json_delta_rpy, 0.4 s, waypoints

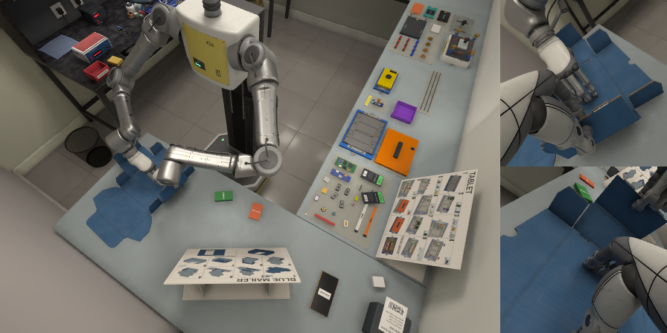R 564 -52 16, 2 3 -100, 3 100 3, 104, tips 9 -11 132, 25 111 135, 6 113 135, -11 113 131. L 576 121 119, 1 12 -99, 0 99 12, 0, tips 18 -44 125, 19 -60 128, 7 -46 73, -11 -44 63. Base. Camera 753 657 1092, -40 -28 -87, -57 82 0

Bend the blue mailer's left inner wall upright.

{"right": {"position": {"x": -0.5, "y": -0.5, "z": -18.0}, "rotation": {"roll": -1.4, "pitch": 1.4, "yaw": 0.0}, "grip": 0.89, "thumb": {"thumb_x": 1.0, "thumb_y": 4.9, "thumb_z": 1.2}, "index": {"index_x": 0.1, "index_y": 2.1, "index_z": -1.0}, "middle": {"middle_x": -3.0, "middle_y": 0.0, "middle_z": 3.0}, "ring": {"ring_x": 0.1, "ring_y": 0.5, "ring_z": 0.1}}, "left": {"position": {"x": 1.1, "y": 0.5, "z": -1.4}, "rotation": {"roll": 0.0, "pitch": 0.2, "yaw": 0.0}, "grip": 0.95, "thumb": {"thumb_x": -9.3, "thumb_y": 51.2, "thumb_z": 8.7}, "index": {"index_x": 4.9, "index_y": -52.1, "index_z": 7.0}, "middle": {"middle_x": -0.5, "middle_y": -60.2, "middle_z": 62.0}, "ring": {"ring_x": -0.8, "ring_y": -67.2, "ring_z": 68.8}}, "base": {"forward": 0.7, "left": 0.2, "turn_left": 0.0}}
